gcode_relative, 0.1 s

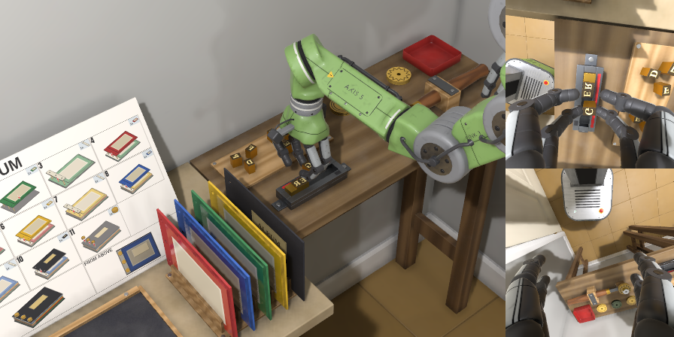R 318 13 241, 0 0 -100, 0 100 0, 126, tips 18 -74 147, 18 74 147, -18 74 147, -18 -74 147. L 437 404 64, -3 7 -100, 92 40 0, 26, tips 18 21 130, 18 -21 130, -18 -16 147, -18 16 147. Base. Camera -685 804 1210, 70 -19 -69, -30 -95 -5

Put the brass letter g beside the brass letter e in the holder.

T1 G91 G1 X0.4 Y0.0 Z-0.1
T2 G91 G1 X-0.2 Y-0.6 Z-2.6 A-0.1 B-0.2 C-0.2 S26.2
